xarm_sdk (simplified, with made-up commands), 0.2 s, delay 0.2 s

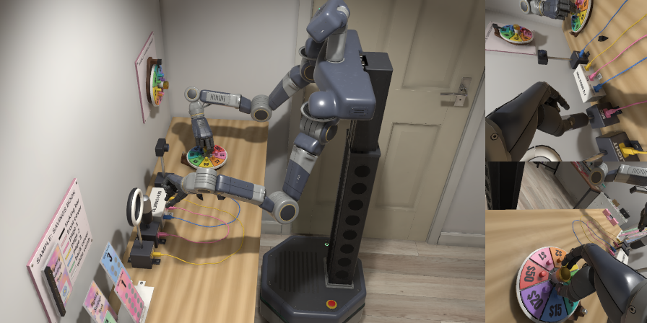R 513 -130 874, 0 0 -100, -46 89 0, 38, tips 15 21 124, 24 73 126, 7 73 125, -10 40 66, -22 39 59. L 580 346 992, 62 17 -77, -26 97 0, 8, tips 15 -30 124, 15 -63 126, 7 -44 74, -10 -40 66, -22 -40 59. Base. Camera 242 1578 2148, 5 -79 -62, -100 -7 1
right.set_servo_cartesian([512.7, -130.4, 873.7, -179.8, -0.1, -152.5])
right.set_gripper_position(334)
right.move_thumb(15.2, 20.6, 124.2)
right.move_index(23.8, 73.5, 125.6)
right.move_middle(6.5, 73.2, 125.5)
right.move_ring(-9.8, 40.5, 66.0)
right.move_little(-21.6, 39.3, 59.4)
left.set_servo_cartesian([580.4, 346.1, 992.4, -179.8, 39.9, -164.7])
left.set_gripper_position(73)
left.move_thumb(15.1, -30.2, 124.1)
left.move_index(15.0, -63.4, 125.9)
left.move_middle(6.7, -43.7, 74.4)
left.move_ring(-9.9, -40.5, 65.8)
left.move_little(-21.6, -39.6, 59.1)
base.move(0.0, 0.0, 0.0)

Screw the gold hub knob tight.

right.set_servo_cartesian([511.9, -130.6, 873.2, -179.8, -0.1, -153.1])
right.set_gripper_position(239)
right.move_thumb(15.2, 25.6, 124.2)
right.move_index(23.8, 67.5, 125.6)
right.move_middle(6.5, 67.1, 125.5)
right.move_ring(-9.8, 39.8, 65.5)
right.move_little(-21.1, 39.1, 59.4)
left.set_servo_cartesian([580.6, 345.9, 992.4, -179.7, 39.9, -164.7])
left.set_gripper_position(71)
left.move_thumb(14.6, -30.8, 124.1)
left.move_index(14.8, -63.2, 125.9)
left.move_middle(6.6, -43.7, 74.5)
left.move_ring(-9.9, -40.5, 65.9)
left.move_little(-21.3, -39.5, 58.4)
base.move(0.1, -0.1, 0.0)
